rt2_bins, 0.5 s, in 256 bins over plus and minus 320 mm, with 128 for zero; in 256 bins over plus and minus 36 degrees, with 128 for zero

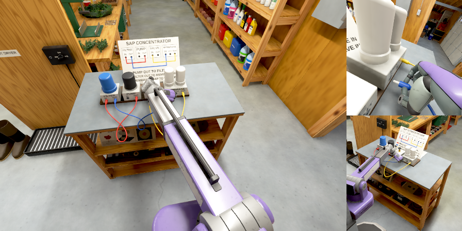R 772 65 894, 35 -1 -94, -1 -100 1, 0, tips 15 36 104, 19 59 104, 7 33 70, -8 29 64, -17 31 57. Base. Camera 33 159 1601, 64 -11 -76, -16 -99 0

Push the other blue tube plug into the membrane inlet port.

0 133 128 128 128 128 128 255 128 128 128 128 128 128 128 128 128 128 128 128 128 128 128 128 128 128
